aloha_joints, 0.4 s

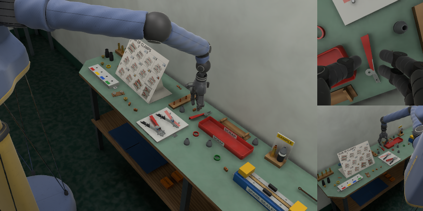R joints 68 89 -104 70 -55 12 52, 419 -993 101, 0 2 -100, 93 38 1, 30, tips 0 -27 177, 15 25 178, -15 25 178. Torso joints 911. Base. Camera -938 -1016 1163, 77 14 -63, 20 -98 2
[1.187, 1.561, -1.813, 1.224, -0.968, 0.207, 0.907, 0.20, 0.000, -0.027, 0.177, 0.015, 0.025, 0.178, -0.015, 0.025, 0.178, 0.911, 0.000, 0.000, 0.000]

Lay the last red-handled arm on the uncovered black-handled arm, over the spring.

[1.170, 1.475, -1.824, 1.053, -0.968, 0.270, 0.628, 0.20, 0.000, -0.027, 0.177, 0.015, 0.025, 0.178, -0.015, 0.025, 0.178, 0.911, 0.000, 0.000, 0.001]
